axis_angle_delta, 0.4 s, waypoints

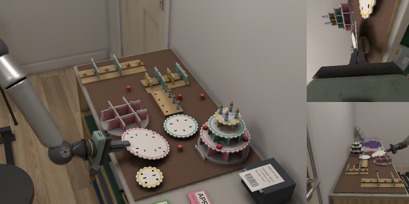R 545 -523 67, 95 11 -30, -29 -4 -96, 3. Base. Camera 274 -1447 1004, 29 73 -62, 93 -36 1

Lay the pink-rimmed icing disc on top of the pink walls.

position: -11.5 1.4 9.3; rotation: 0.15 -0.92 0.37 6.1; gripper: 0.0
